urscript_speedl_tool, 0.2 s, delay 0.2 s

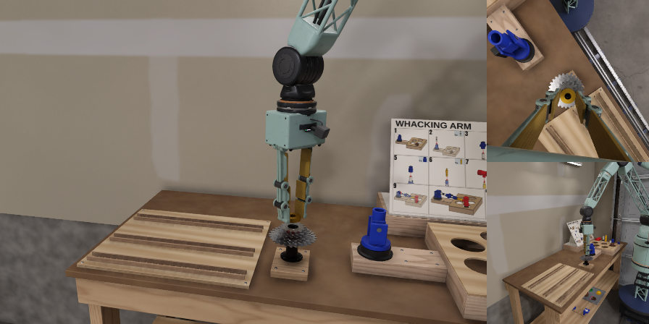R 123 371 884, 0 100 -2, -82 -1 -58, 41. Base. Camera 519, 0 27 96, 100 -1 0

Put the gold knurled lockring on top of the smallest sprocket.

speedl(in_tool([0.000, 0.000, 0.022, 0.00, 0.00, 0.00]), a=5)
rq_move(210)
set_base([0.000, 0.000, 0.00])
